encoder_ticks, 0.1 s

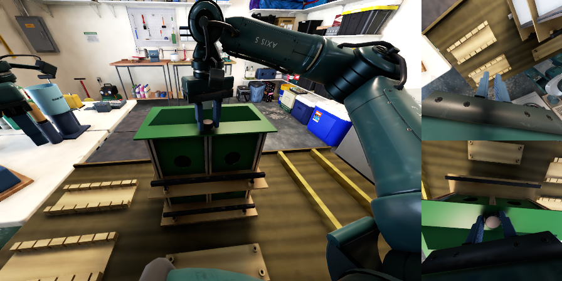R joints 114 33 -87 95 -68 104 -121, 434 -123 377, 0 0 -100, -11 99 0, 35. L joints 120 46 -99 84 -70 105 -16, 486 267 380, 0 -1 -100, -83 -56 0, 14. Torso joints 488. Base. Head -18 35. Camera 113 -27 561, 78 -25 -58, -30 -95 0
3347,2418,1063,3127,1276,3231,676,35,3411,2566,927,3003,1249,3241,1863,14,488,0,0,2048,1846,2451

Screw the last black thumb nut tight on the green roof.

3383,2419,1013,3128,1300,3203,723,2,3410,2565,927,3004,1249,3240,1864,14,489,0,0,2048,1847,2451
